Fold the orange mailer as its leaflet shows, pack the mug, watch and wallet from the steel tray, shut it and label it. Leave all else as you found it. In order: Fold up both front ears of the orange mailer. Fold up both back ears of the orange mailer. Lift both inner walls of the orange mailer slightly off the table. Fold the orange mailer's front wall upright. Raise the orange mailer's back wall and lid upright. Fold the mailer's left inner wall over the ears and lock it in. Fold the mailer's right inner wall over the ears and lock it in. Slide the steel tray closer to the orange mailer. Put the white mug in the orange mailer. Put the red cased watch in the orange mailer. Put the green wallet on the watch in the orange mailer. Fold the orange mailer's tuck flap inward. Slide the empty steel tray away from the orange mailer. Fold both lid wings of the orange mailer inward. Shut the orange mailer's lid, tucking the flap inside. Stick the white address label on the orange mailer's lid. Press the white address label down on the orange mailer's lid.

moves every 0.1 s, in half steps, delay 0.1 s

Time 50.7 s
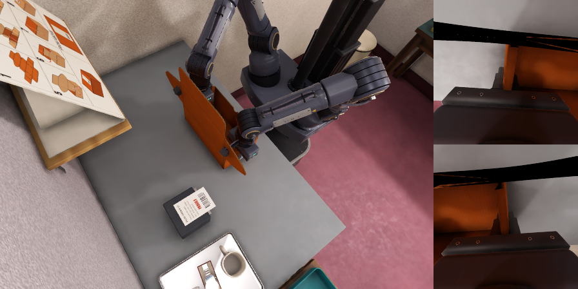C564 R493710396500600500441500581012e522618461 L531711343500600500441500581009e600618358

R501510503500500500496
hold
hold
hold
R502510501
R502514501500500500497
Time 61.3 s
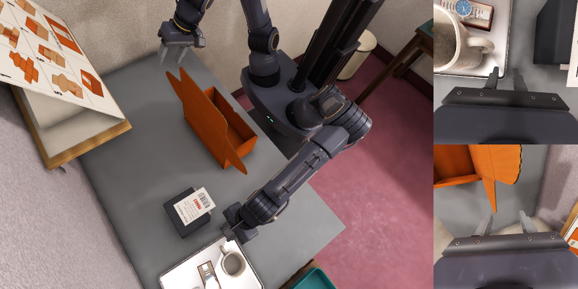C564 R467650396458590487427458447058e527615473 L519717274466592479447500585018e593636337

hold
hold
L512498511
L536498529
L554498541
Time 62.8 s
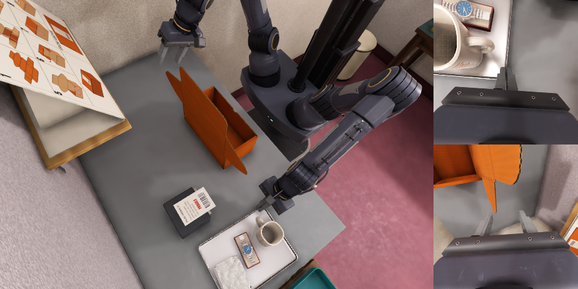C564 R467650396458590487427458447058e526615472 L551717298465591478448500585003e620617354

L559498545
L559498542
L557498541
L559498542
L559498545
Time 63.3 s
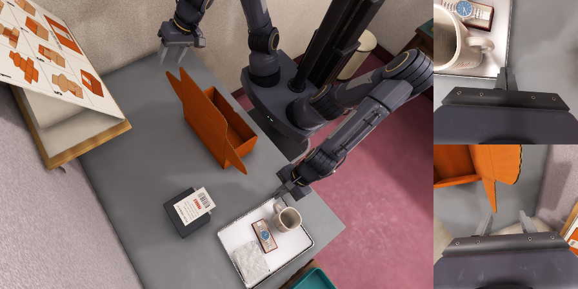C564 R467650396458590487427458447058e526615472 L566717309465591478448500585003e632613366

L545498533501500498527
L522498517
L505498503
hold
hold
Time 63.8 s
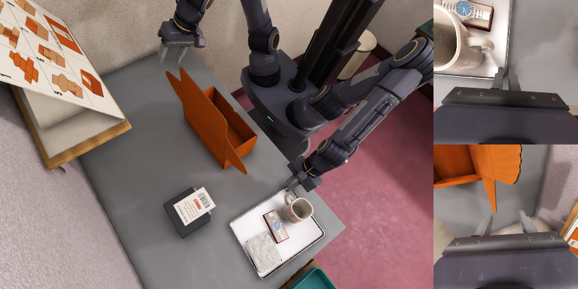C564 R467650396458590487427458447058e526615472 L574717315465591479448500585025e636612370

hold
L501486503499506497500
L501462503499516494500
L502448501498526492540
L502452501499532490540
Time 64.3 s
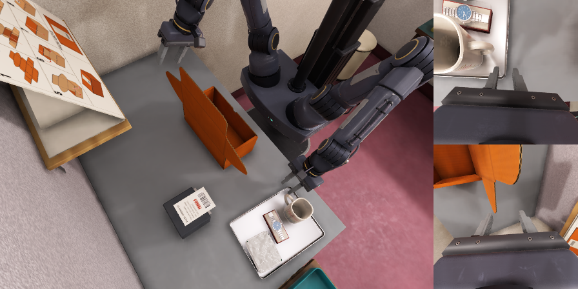C564 R467650396458590487427458447058e526615472 L574712315466592481455502589030e638612373

L499458502498534489540
L499460502498536489540
L502460501498536489540
L502460501498534489538
L502460501498534489500
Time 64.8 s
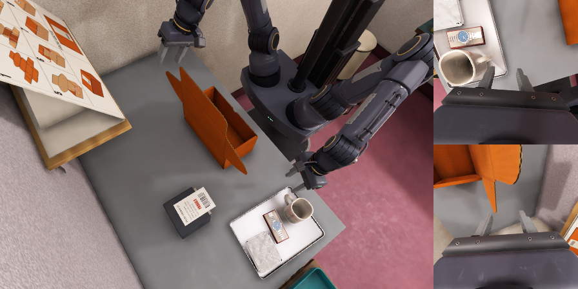C564 R467650396458590487427458447058e526615472 L574701315471595490486507599062e639612374

L500460500498536489500
L501462496498536489500
L505464489499534490500
L508470481499534490500
L509478472498534489500
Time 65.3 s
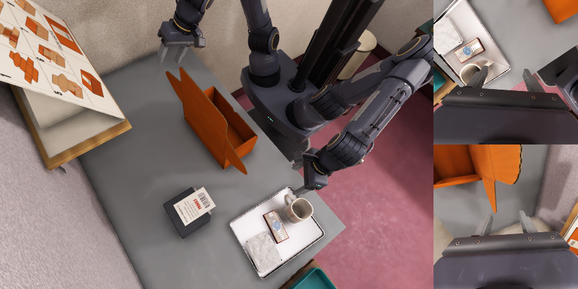C564 R467650396458590487427458447058e526615472 L575691313479598497520508598079e636612371

L508490467498534489500
L510498463498534489500
L512502465498534489500
L512504465498536489500
L509506465498534489500
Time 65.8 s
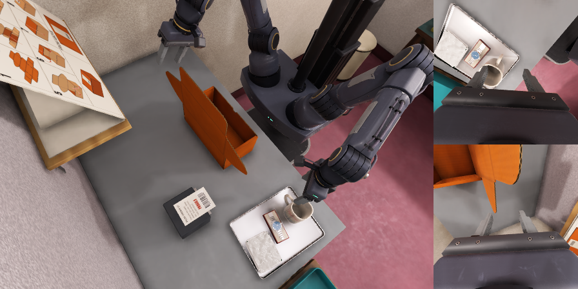C564 R467650396458590487427458447058e526615472 L577689303489599500551505586079e629614363

L510508463496534488500
L509506465497534491500
L511506466497534491500
L509504472498528492500
L503502488499514494500
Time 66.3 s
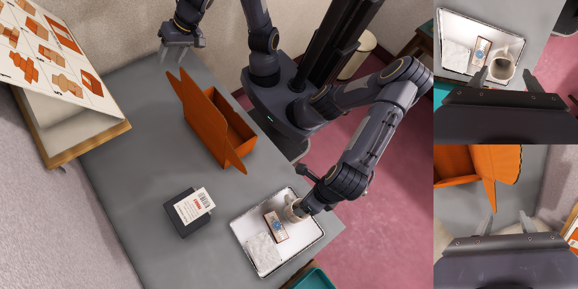C564 R468650396458590487427458447058e526615473 L579691293499600501576501565079e623617356

L501498498
hold
hold
L499516502500508500500
L499532502500518500500
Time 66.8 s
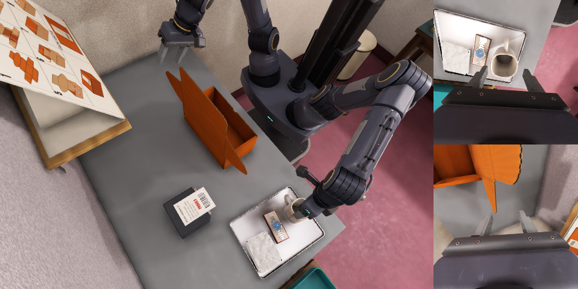C564 R468650396458590487427458447058e526615472 L579692292500600500578500562079e623617355

L499540502
L501538503499504502500
L502538501
L502534501
L501522503
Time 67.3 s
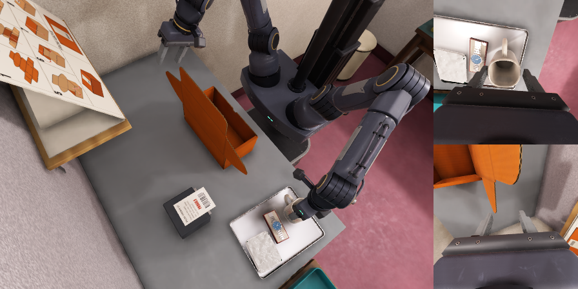C564 R468650396458590487427458447058e526615472 L579703292500600500583500556079e622618353

L501506503
hold
L502498501500500500460
L502498501500500500460
L501498503500500500460
hold
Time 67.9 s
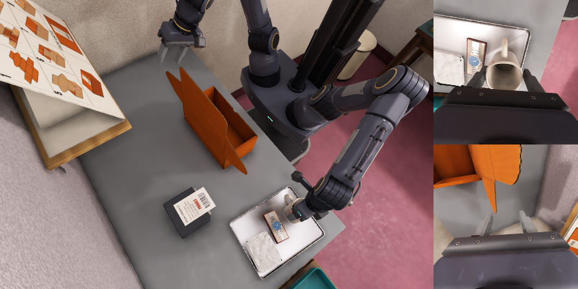C564 R468650396458590487427458447058e526615472 L579705292500600500583500556079e621618352

hold
L502498501500500500460
L502492501500500500490
L501460503500494500490
L497428505500484500490
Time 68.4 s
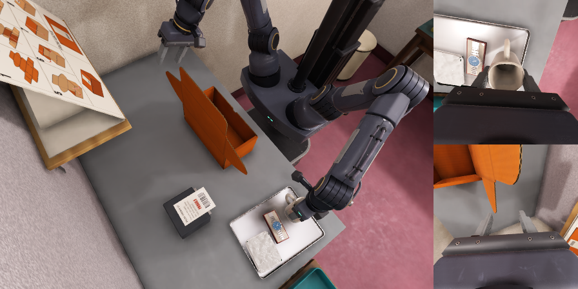C564 R467650396458590487427458447058e526615472 L579702292500600501582500557067e622618353

L488420514498474499500
L478434526500468500500
L470450538500464500500
L463462545500464500500
L458468551500464500500
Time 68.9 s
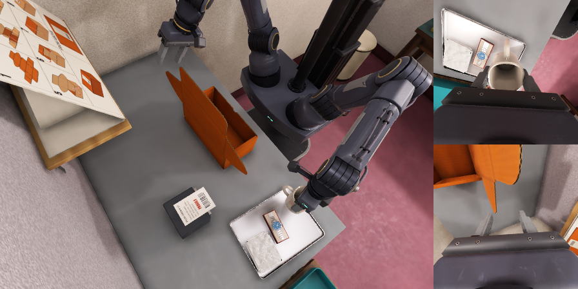C564 R468650396458590487427458447058e526615472 L573686299500600500562500578067e623615358

L458472551500464500500
L458474551500464500500
L458474551500462500500
L456474550499462502500
L456474550499464502500
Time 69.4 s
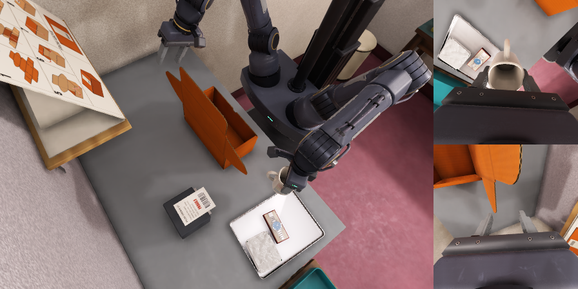C564 R467650396458590487427458447058e526615472 L561679313500600500532500595067e623614361

L459474550502464501500
L458474551502464501500
L459474550500464500500
L456474550500464500500
L457476553500464500500
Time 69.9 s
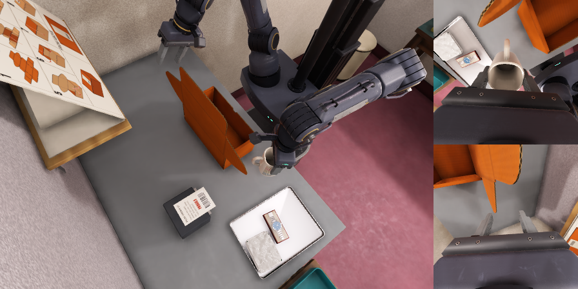C564 R467650396458590487427458447058e526615472 L550673326500600500499500600067e619614362

L458480551500464500500
L458484551500464500500
L459488554502464501500
L458494556501464503500
L459498557499464502500
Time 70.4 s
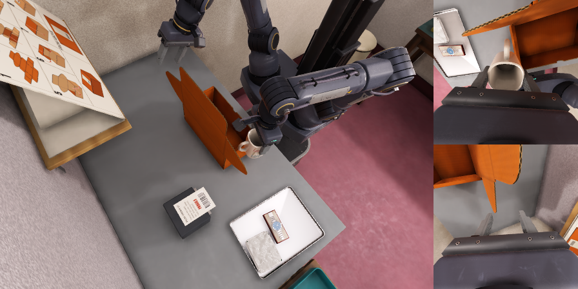C564 R467650396458590487427458447058e526615472 L538670340500600500465500594067e613613363

L459500557500462500500
L458500556500464500500
L451500566500474500500
L450500567502484501500
L466500547
